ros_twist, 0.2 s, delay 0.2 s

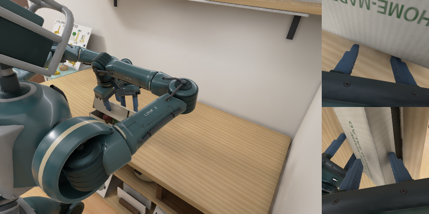R 388 51 138, 32 14 -94, -94 -2 -33, 50. L 501 65 47, -22 -34 -91, -11 94 -33, 60. Base. Camera -145 -535 597, 72 47 -51, 59 -81 8

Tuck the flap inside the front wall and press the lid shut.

right_twist: {linear: {x: -0.018, y: -0.003, z: -0.067}, angular: {x: 0.00, y: 0.00, z: 0.00}}
right_gripper: {position: 0.049}
left_twist: {linear: {x: 0.000, y: 0.000, z: 0.000}, angular: {x: 0.00, y: 0.00, z: 0.00}}
left_gripper: {position: 0.060}
cmd_vel: {linear: {x: 0.000, y: 0.000}, angular: {z: 0.00}}
